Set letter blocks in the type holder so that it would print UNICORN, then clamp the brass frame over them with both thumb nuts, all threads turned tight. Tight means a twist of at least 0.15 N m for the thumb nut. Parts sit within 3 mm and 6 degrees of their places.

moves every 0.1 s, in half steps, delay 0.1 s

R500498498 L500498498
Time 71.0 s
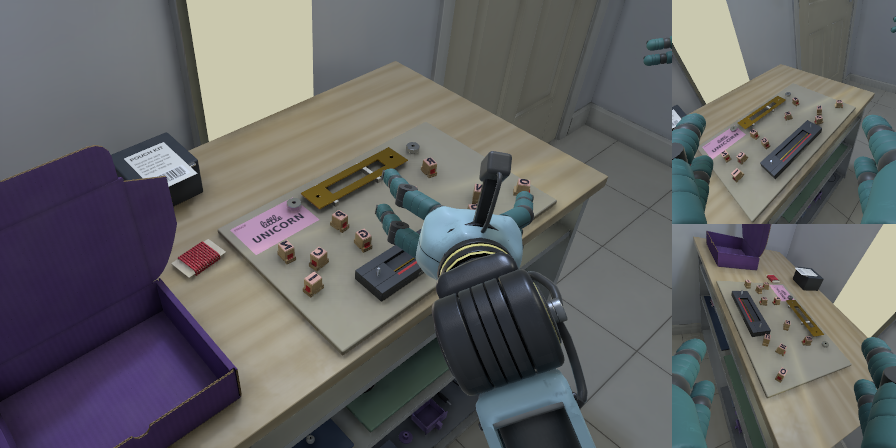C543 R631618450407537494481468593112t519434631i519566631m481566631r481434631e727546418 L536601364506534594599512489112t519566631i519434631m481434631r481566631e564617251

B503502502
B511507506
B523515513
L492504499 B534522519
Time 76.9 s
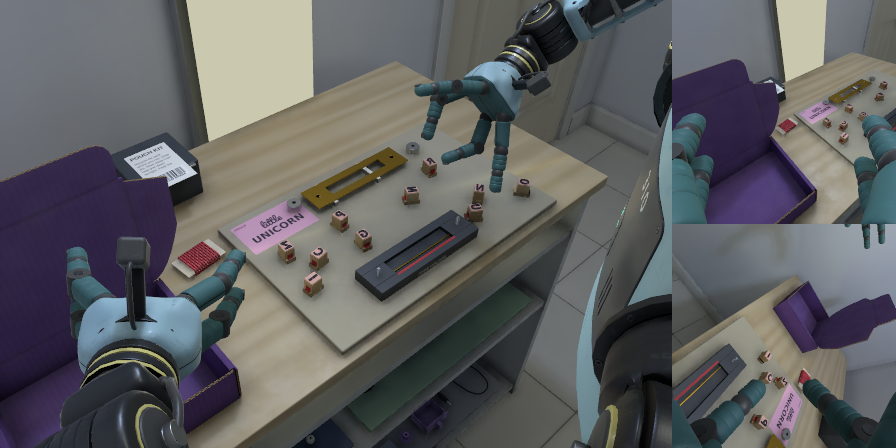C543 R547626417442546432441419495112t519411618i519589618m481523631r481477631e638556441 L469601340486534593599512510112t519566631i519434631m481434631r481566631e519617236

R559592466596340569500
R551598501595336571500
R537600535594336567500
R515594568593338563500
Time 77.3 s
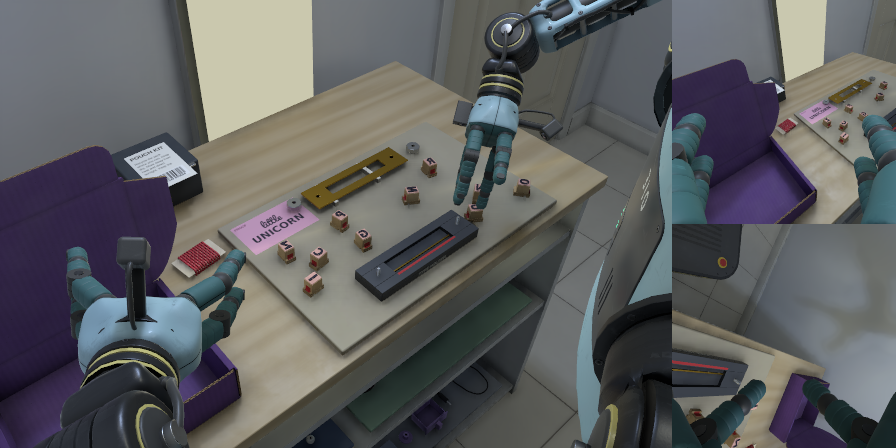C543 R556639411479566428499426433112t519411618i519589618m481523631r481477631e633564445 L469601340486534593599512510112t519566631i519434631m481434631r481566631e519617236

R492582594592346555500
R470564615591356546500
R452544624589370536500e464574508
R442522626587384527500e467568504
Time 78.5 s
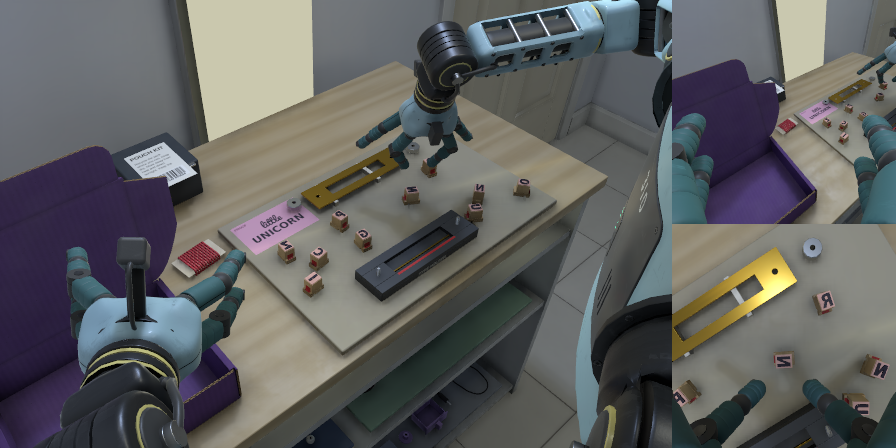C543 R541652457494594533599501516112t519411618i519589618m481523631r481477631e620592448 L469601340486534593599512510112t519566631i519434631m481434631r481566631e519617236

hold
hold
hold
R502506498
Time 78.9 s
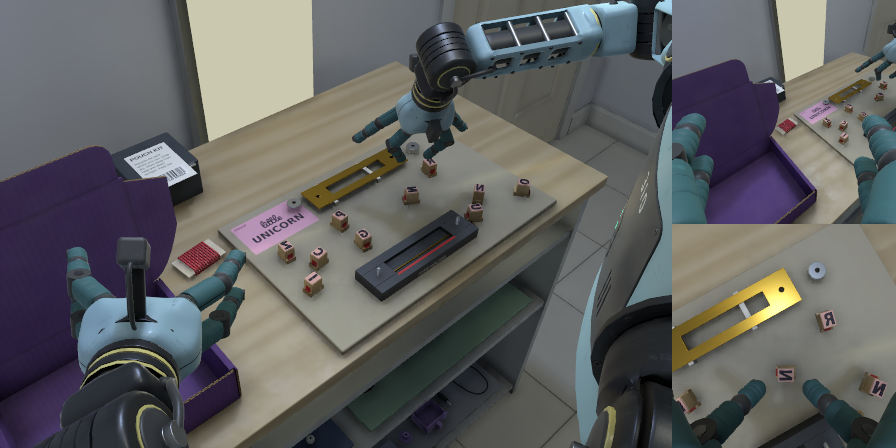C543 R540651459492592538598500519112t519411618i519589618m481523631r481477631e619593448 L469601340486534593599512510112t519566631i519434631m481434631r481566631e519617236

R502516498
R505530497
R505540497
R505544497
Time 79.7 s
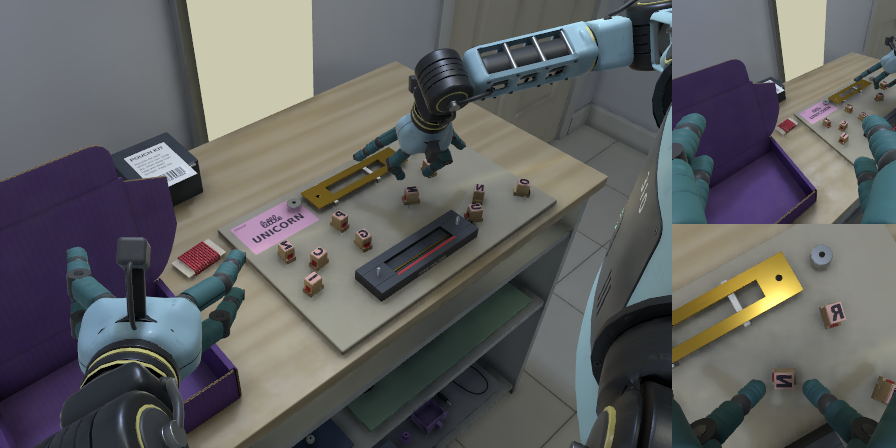C543 R540661458492592538598500519112t519411618i519589618m481523631r481477631e619596447 L469601340486534593599512510112t519566631i519434631m481434631r481566631e519617236

hold
hold
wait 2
R500506498
R500516498
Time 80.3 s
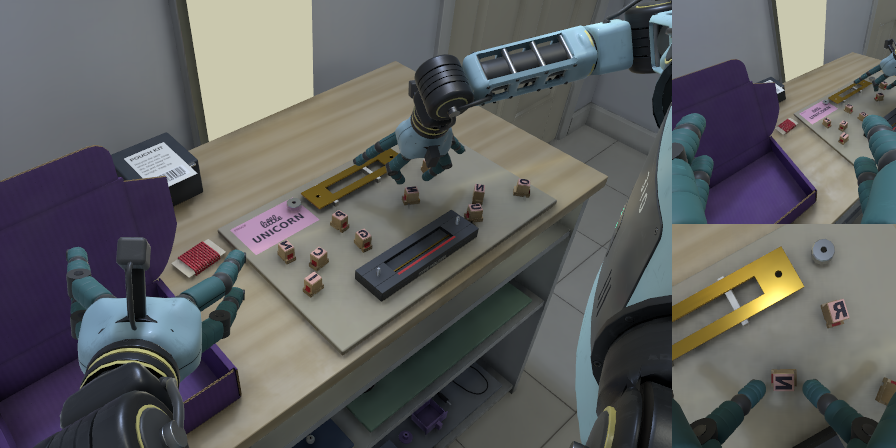C543 R540662458492592538598500519112t519411618i519589618m481523631r481477631e619597447 L469601340486534593599512510112t519566631i519434631m481434631r481566631e519617236

R500530498500502500500
R500536498
R500534498
R502526500
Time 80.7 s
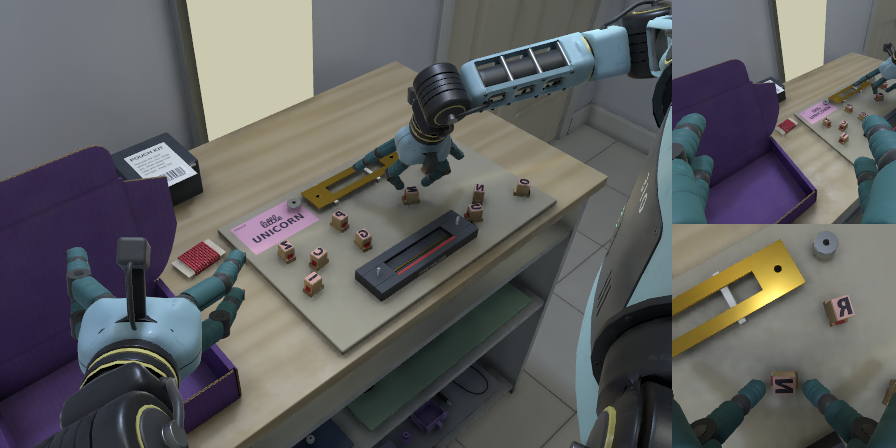C543 R540666458493592538598500519112t519411618i519589618m481523631r481477631e618599446 L469601340486534593599512510112t519566631i519434631m481434631r481566631e519617236

R502516498
R502508498
hold
hold
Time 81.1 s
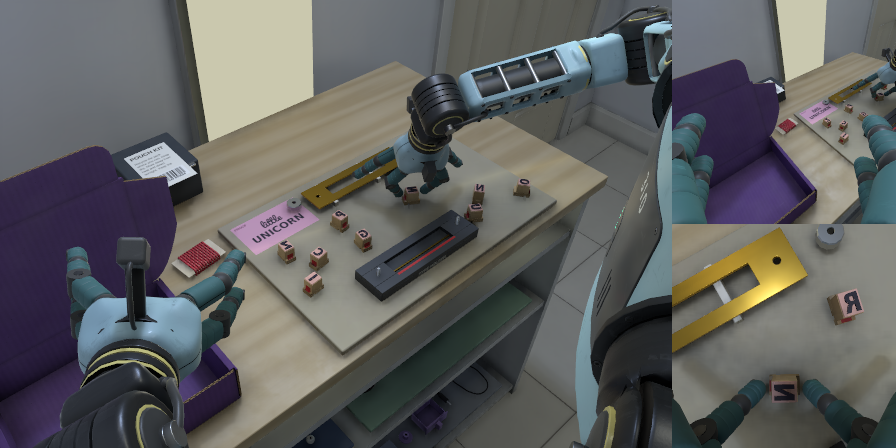C543 R540669458493592538598500518112t519411618i519589618m481523631r481477631e618600446 L469601340486534593599512510112t519566631i519434631m481434631r481566631e519617236

hold
Rm500492501r500508501
Rm500487497r500512497
Rm500487497r500513497
Rm500486495r500514495
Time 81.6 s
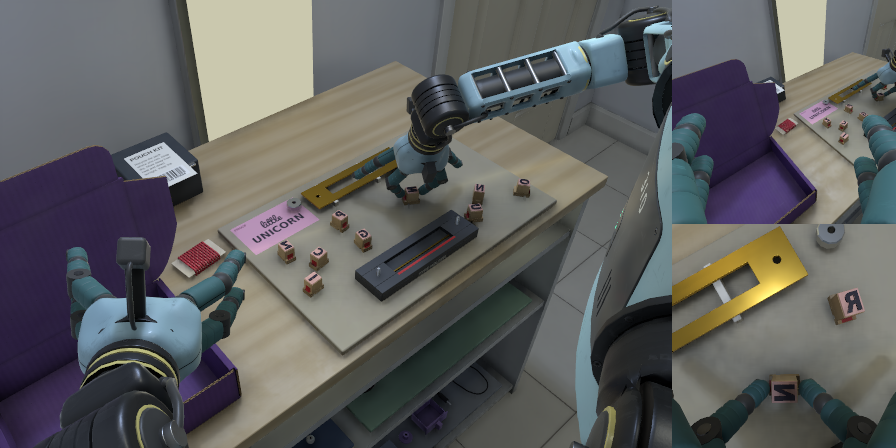C543 R540670458493592538598500518112t519411618i519589618m481518632r481482632e618600446 L469601340486534593599512510112t519566631i519434631m481434631r481566631e519617236

Rm500486495r500514495
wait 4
R502488498
R501476496500498500500
R498456489500488500500
R494442479500472500500
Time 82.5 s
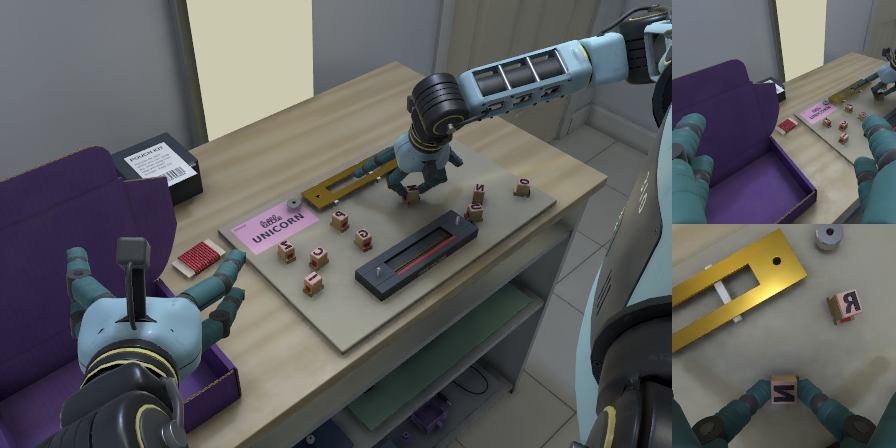C543 R540668458493592539598500519112t519411618i519589618m481516631r481484631e618600446 L469601340486534593599512510112t519566631i519434631m481434631r481566631e519617236

R488446461500448500500
R482458442500424500500
R478478427500406500500
R476488419500396500500
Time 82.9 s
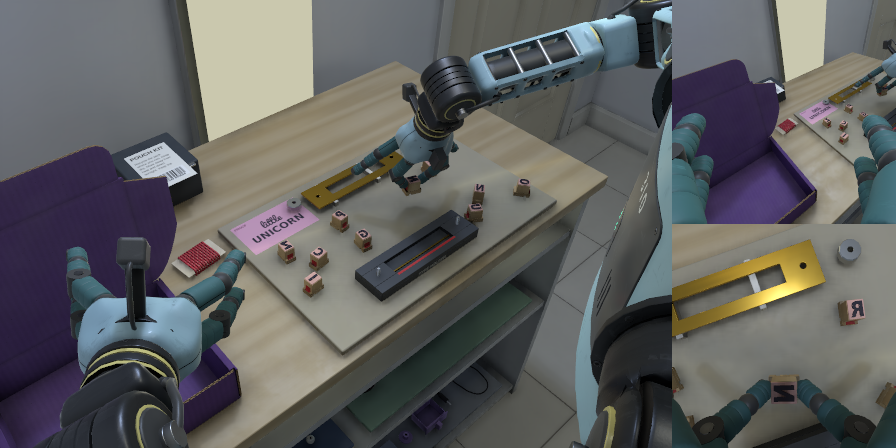C543 R538660453484592536591500541112t519411618i519589618m481516631r481484631e621594448 L469601340486534593599512510112t519566631i519434631m481434631r481566631e519617236

R476496415500392500500
R477500411500390500500
R479500411500388500500
R481500409498388500500
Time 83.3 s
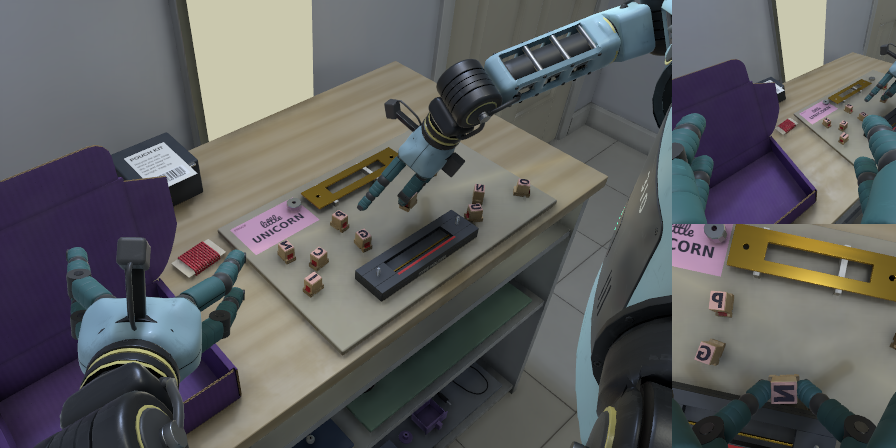C543 R534659440468592522554499584112t519411618i519589618m481516631r481484631e623589448 L469601340486534593599512510112t519566631i519434631m481434631r481566631e519617236

R483500410498388500500
R483500410498390502500
R485500412498390502500
R486500414498392502500
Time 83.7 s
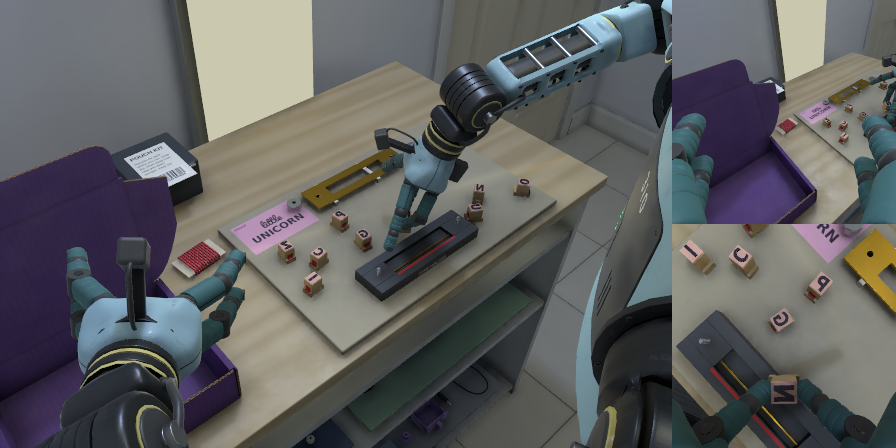C543 R531659425462592500496499600112t519411618i519589618m481516631r481484631e622590448 L469601340486534593599512510112t519566631i519434631m481434631r481566631e519617236

R489506425498406500500
R493514438498424500500
R495520459498450500500
R498520477
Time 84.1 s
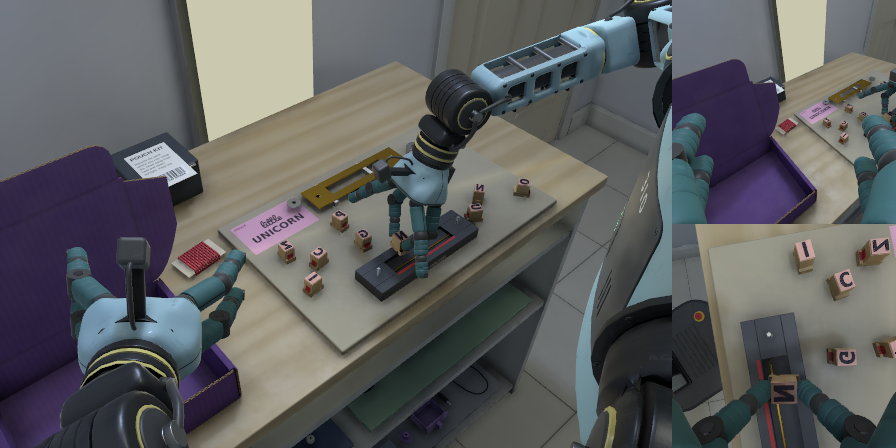C543 R529660413468592479446500584112t519411618i519589618m481516631r481484631e618595448 L469601340486534593599512510112t519566631i519434631m481434631r481566631e519617236

R500514490500488500500
hold
hold
R502500500
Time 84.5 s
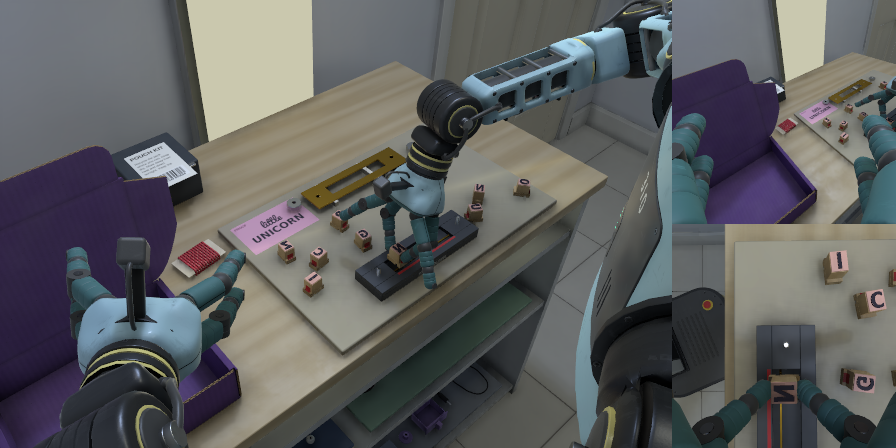C543 R528663410470592475436500577112t519411618i519589618m481516631r481484631e616598447 L469601340486534593599512510112t519566631i519434631m481434631r481566631e519617236

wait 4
R500502500
R498504500500502500500
R498506500
R498508500
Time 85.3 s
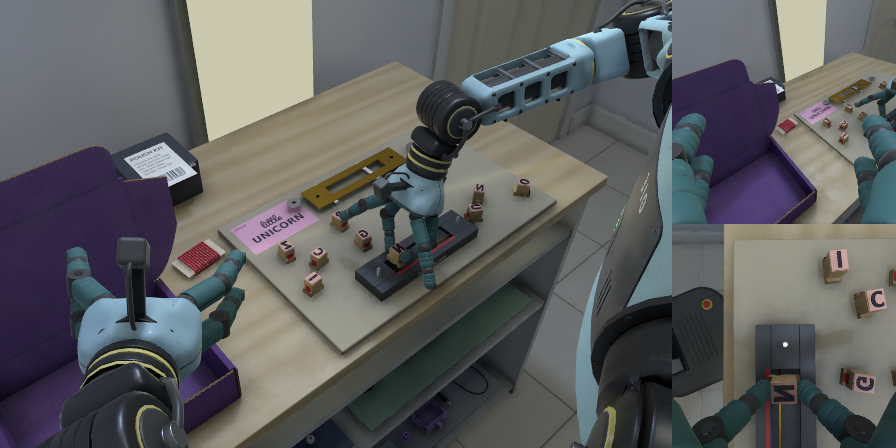C543 R528663410470592475436500577112t519411618i519589618m481516631r481484631e616598447 L469601340486534593599512510112t519566631i519434631m481434631r481566631e519617236

R500510498
R500510498
R500512498
R500512498
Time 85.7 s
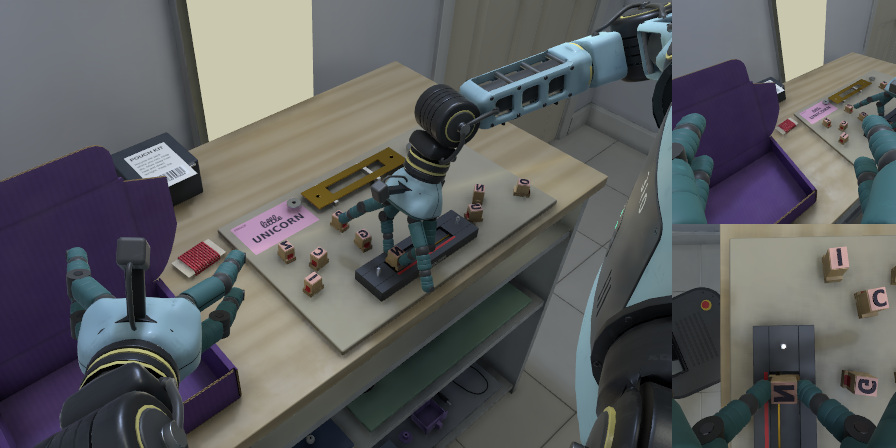C543 R528665410470592475436500577112t519411618i519589618m481516631r481484631e615600447 L469601340486534593599512510112t519566631i519434631m481434631r481566631e519617236

R500512498
hold
hold
hold
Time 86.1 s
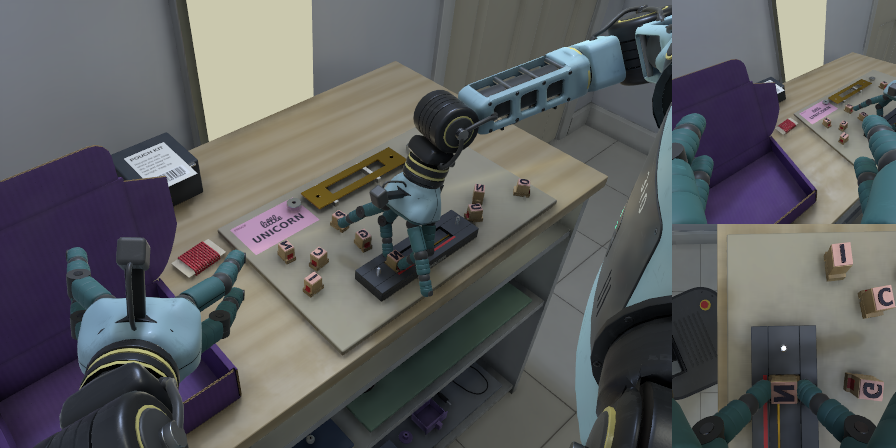C543 R527667410470592475436500577112t519411618i519589618m481516631r481484631e615600446 L469601340486534593599512510112t519566631i519434631m481434631r481566631e519617236

hold
Rm500508500r500492500
Rm500507499r500493499
hold
Rm500506500r500495500
Rm500502501r500498501
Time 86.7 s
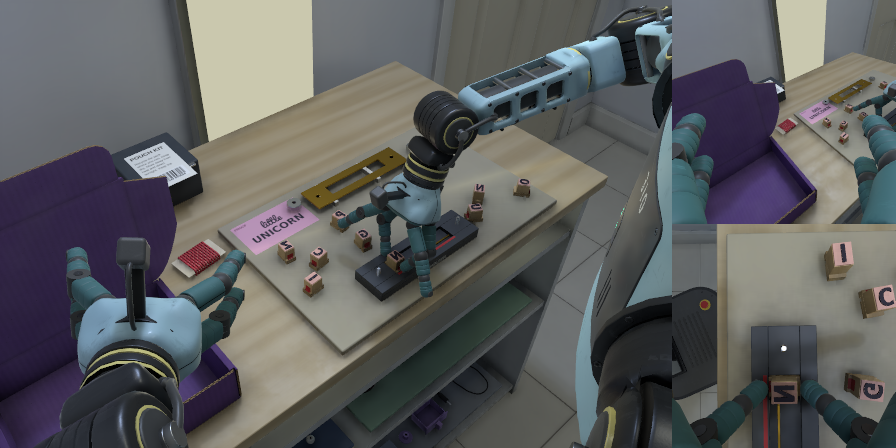C543 R527667410470592475436500577112t519411618i519589618m481522630r481478630e615600446 L469601340486534593599512510112t519566631i519434631m481434631r481566631e519617236

Rm500500501r500500501
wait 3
R502490500
R502480500
R505470509
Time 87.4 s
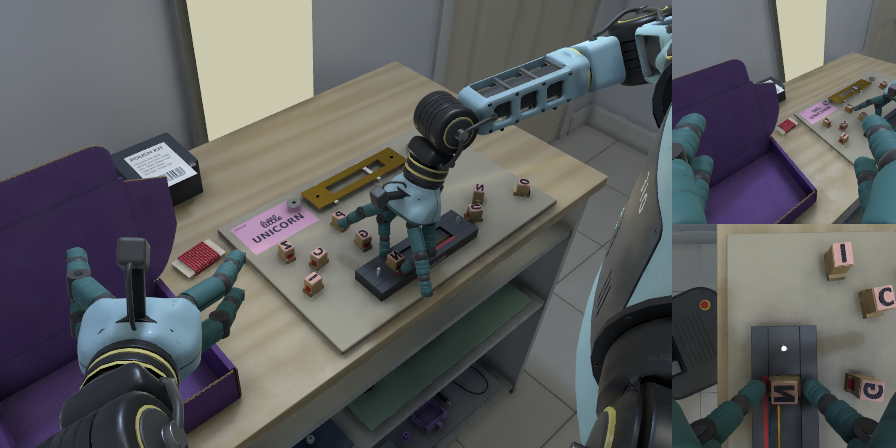C543 R528667410470592475436500577112t519411618i519589618m481523631r481477631e615600446 L469601340486534593599512510112t519566631i519434631m481434631r481566631e519617236

R508466524500502500500
R519474556500506500500
R529484588500510502500
R541494617500512502500
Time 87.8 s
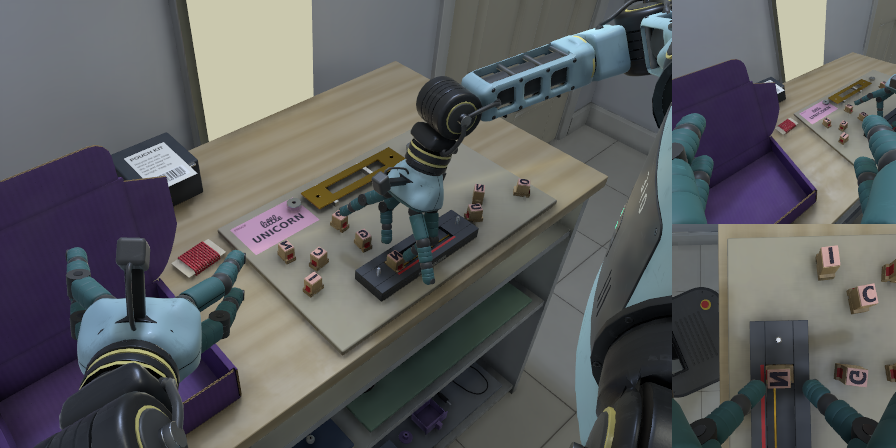C543 R528662413470592476437500578112t519411618i519589618m481523631r481477631e617596448 L469601340486534593599512510112t519566631i519434631m481434631r481566631e519617236

R547496636500514502500
R550498647500514502500
R549498651500516502500
R549498653500516502500
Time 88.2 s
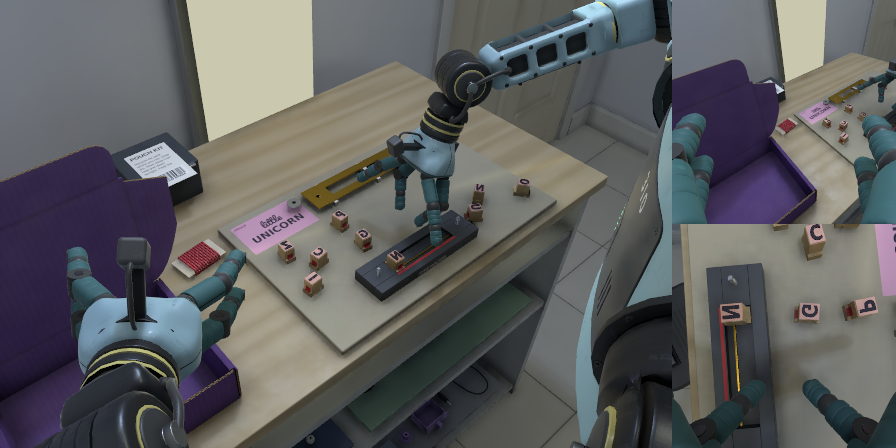C543 R535662433468592477443500582112t519411618i519589618m481523631r481477631e624584449 L469601340486534593599512510112t519566631i519434631m481434631r481566631e519617236

R549498651500516502500
R550498647500516500500
R547500636500514500500
R538502610502512500500
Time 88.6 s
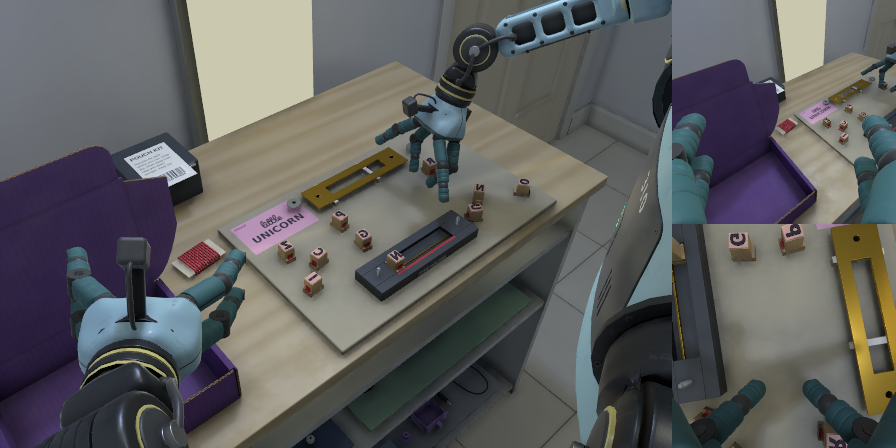C543 R542661457465591479450501587112t519411618i519589618m481523631r481477631e627577449 L469601340486534593599512510112t519566631i519434631m481434631r481566631e519617236

R527502578502508500500
R517502544
R509500520
hold
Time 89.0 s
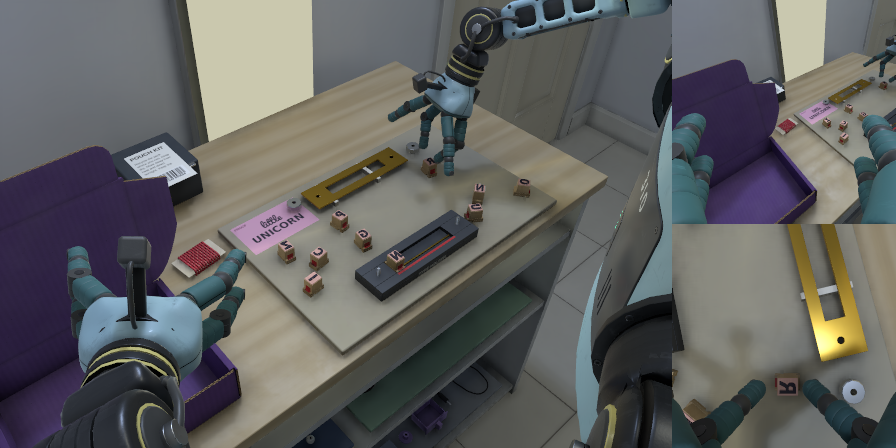C543 R547662472464591481455500589112t519411618i519589618m481523631r481477631e627577449 L469601341486534593599512510112t519566631i519434631m481434631r481566631e519617236

hold
hold
R501508496
R501518496500502502500
R501530496
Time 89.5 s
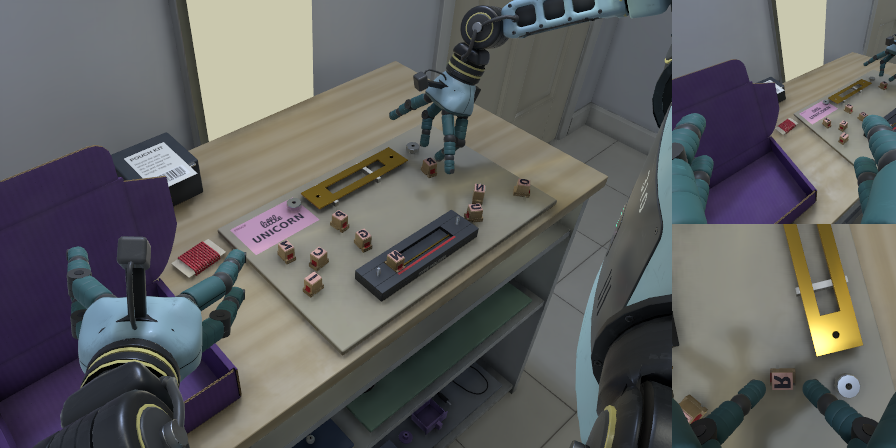C543 R548662473464591482455500589112t519411618i519589618m481523631r481477631e627578449 L469601340486534593599512510112t519566631i519434631m481434631r481566631e519617236

R501536496
R501534496
R501526496
R500516498
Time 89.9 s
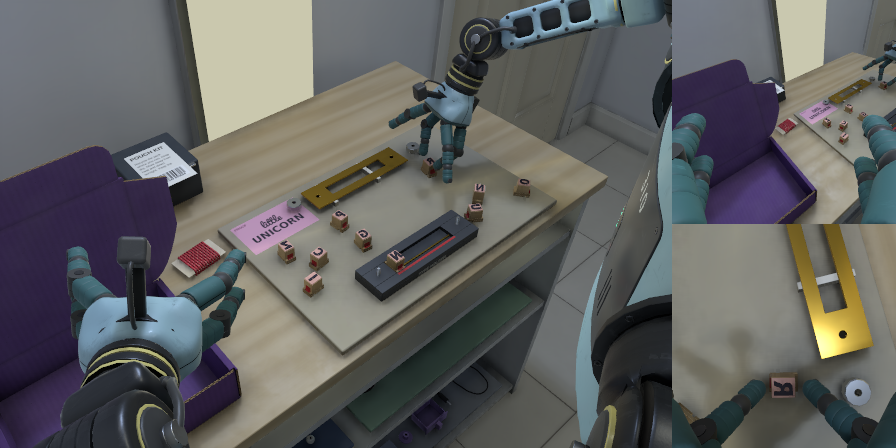C543 R548667473463591481456500590112t519411618i519589618m481523631r481477631e626581449 L469601340486534593599512510112t519566631i519434631m481434631r481566631e519617236

hold
hold
hold
hold
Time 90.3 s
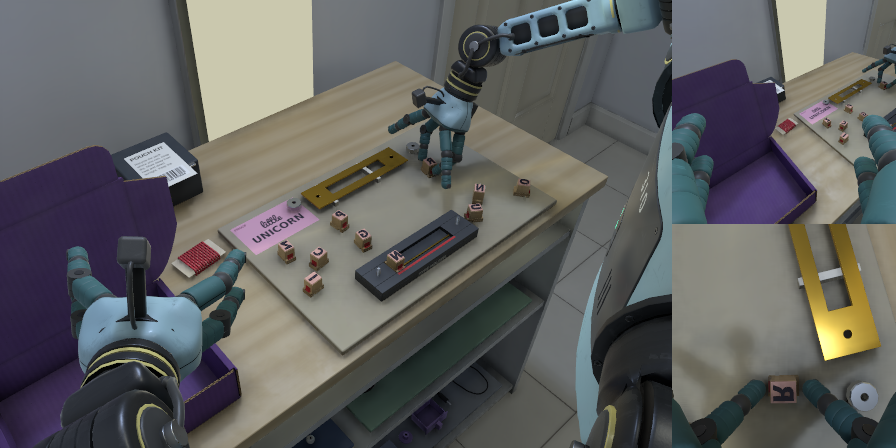C543 R547670473463591482456500590112t519411618i519589618m481523631r481477631e626582449 L469601340486534593599512510112t519566631i519434631m481434631r481566631e519617236

Rm500493501r500507501
Rm500488497r500512497
Rm500487497r500513497
Rm500486496r500513496
Rm500486495r500514495
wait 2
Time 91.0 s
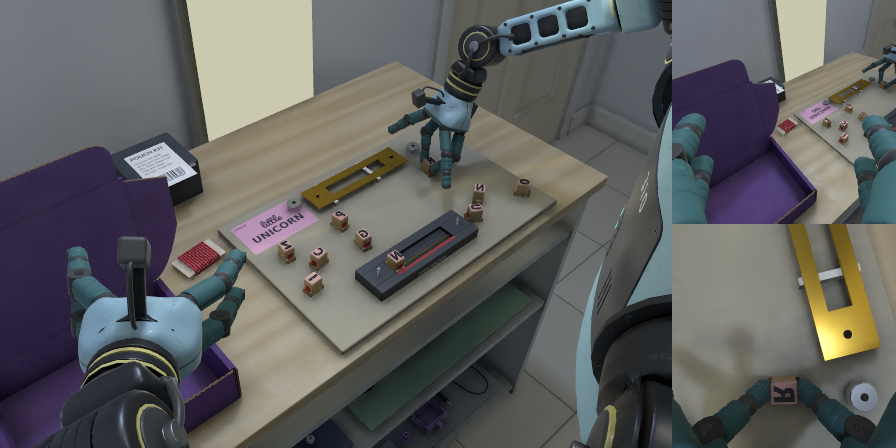C543 R547670473463591482456500590112t519411618i519589618m481516631r481484631e626582449 L469601340486534593599512510112t519566631i519434631m481434631r481566631e519617236

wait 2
R502488498
R501476494
R497454483502498500500
R492440464502496500500
R482440428500492500500
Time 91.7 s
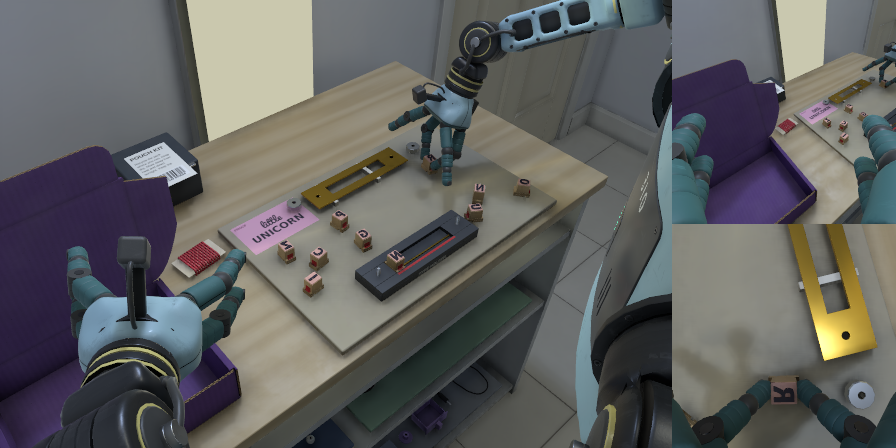C543 R547667472463591482456500590112t519411618i519589618m481516631r481484631e626580449 L469601341486534593599512510112t519566631i519434631m481434631r481566631e519617236

R474450392500488500500
R465470362498484500500
R462484347498482500500
R459494341498482500500
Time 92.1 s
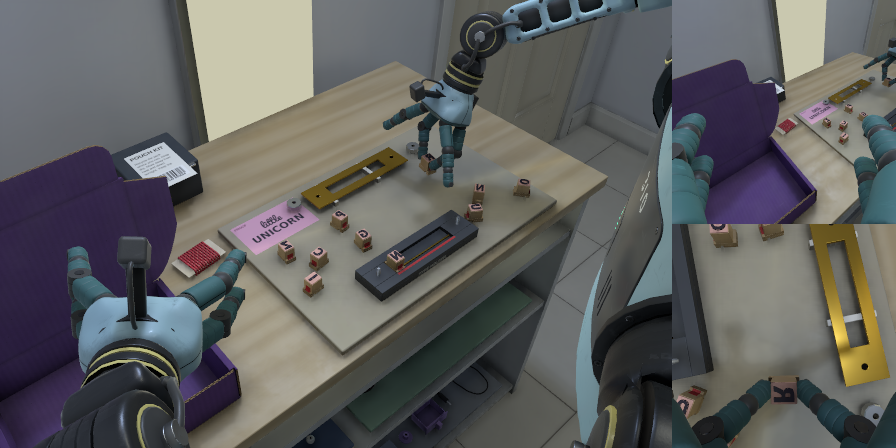C543 R544659458464591481451499587112t519411618i519589618m481516631r481484631e628573448 L469601340486534593599512510112t519566631i519434631m481434631r481566631e519617236

R459498339498482502500
R459500339500482502500
R462502345500482502500
R466510368500484500500
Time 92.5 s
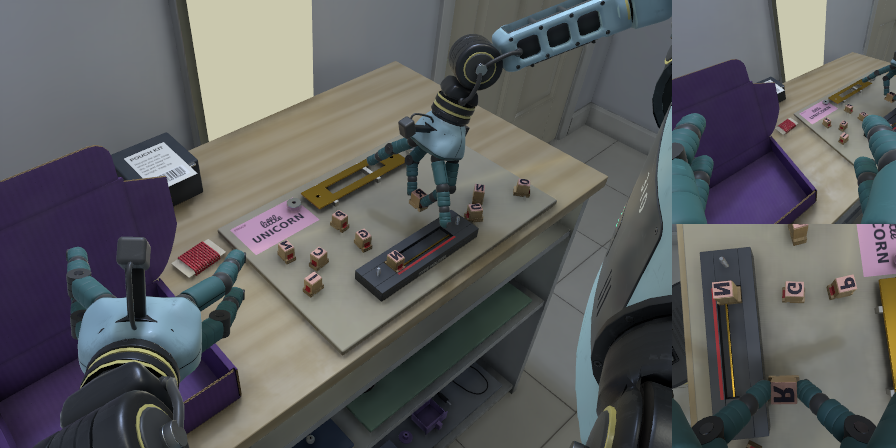C543 R537658433467591477443500582112t519411618i519589618m481516631r481484631e627579449 L469601340486534593599512510112t519566631i519434631m481434631r481566631e519617236

R473520396498488500500
R485526434
R494524464
R500516486500498502500
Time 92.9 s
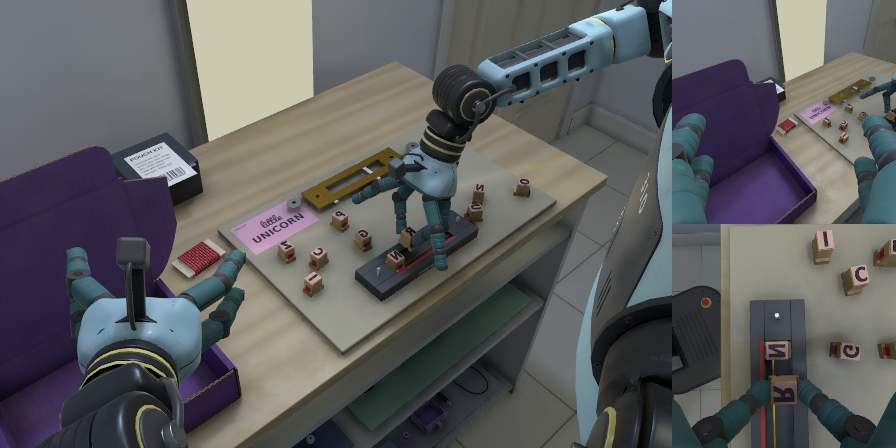C543 R532661415468591474437500577112t519411618i519589618m481516631r481484631e621592448 L469601340486534593599512510112t519566631i519434631m481434631r481566631e519617236

hold
hold
R500500500
hold
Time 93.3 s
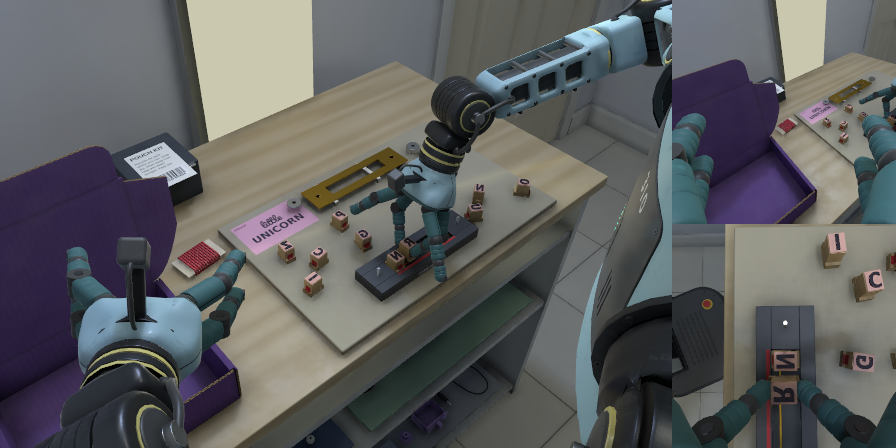C543 R532663413468591474436500577112t519411618i519589618m481516631r481484631e621593448 L469601340486534593599512510112t519566631i519434631m481434631r481566631e519617236

hold
R500500500
R496502497500500498500
R494504497
R494506497
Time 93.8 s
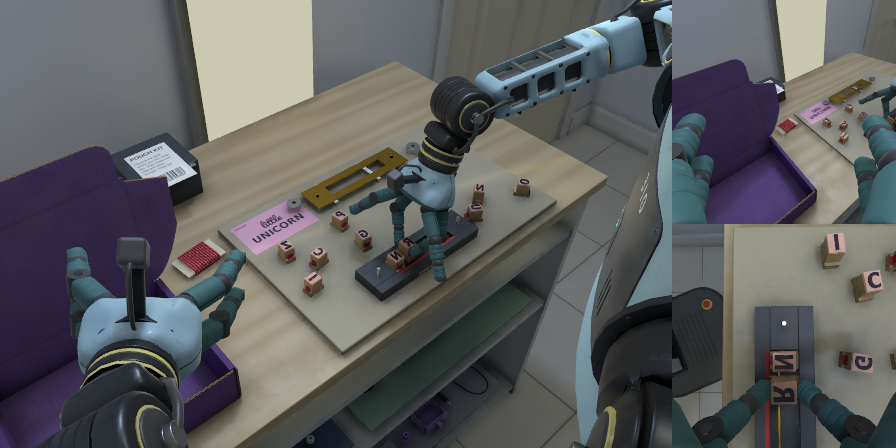C543 R532663413468591474436500577112t519411618i519589618m481516631r481484631e620595447 L469601340486534593599512510112t519566631i519434631m481434631r481566631e519617236

R496508497
R498510498502502500500
R500510498
R500512498
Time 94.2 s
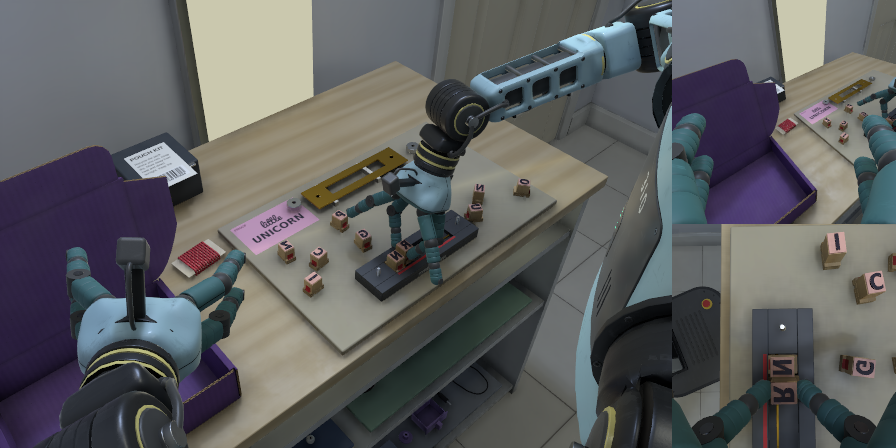C543 R531665413469591474436500577112t519411618i519589618m481516631r481484631e620596447 L469601340486534593599512510112t519566631i519434631m481434631r481566631e519617236

R500512498500500500500
R500510498
R500506498
hold
